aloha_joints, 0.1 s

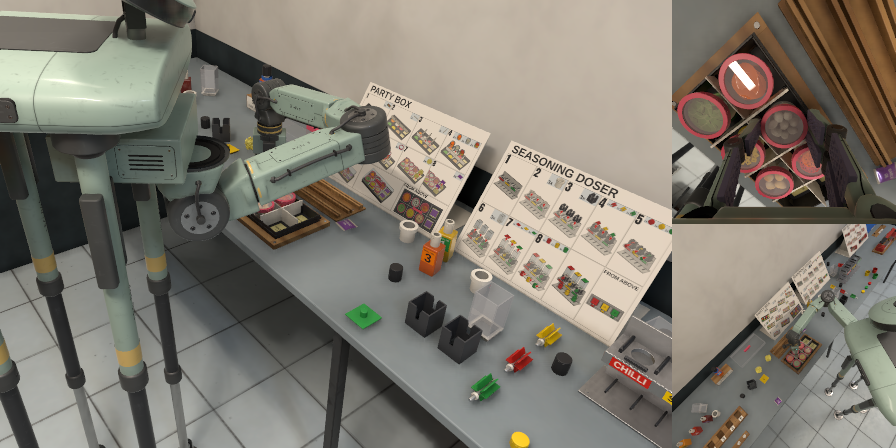R joints -15 105 -92 114 -77 83 39, 358 427 60, 0 0 -100, 100 -1 0, 57. Torso joints 616. Base. Camera 371 -909 819, 11 83 -55, 99 -8 7
[-0.266, 1.824, -1.598, 1.995, -1.351, 1.444, 0.684, 0.48, 0.616, 0.000, 0.000, 0.000]

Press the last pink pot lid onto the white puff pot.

[-0.264, 1.824, -1.599, 1.994, -1.351, 1.444, 0.681, 0.56, 0.616, 0.000, 0.000, 0.000]
